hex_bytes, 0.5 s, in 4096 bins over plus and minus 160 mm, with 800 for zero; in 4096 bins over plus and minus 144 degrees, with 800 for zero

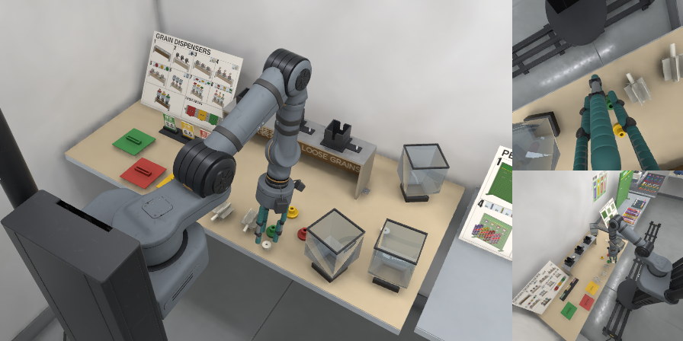R 22 1105 881, -14 98 -14, -95 -10 28, 46. Base. Camera 1164, 0 69 72, 100 1 0

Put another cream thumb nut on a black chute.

7F77D38037F385B779A4E800800800
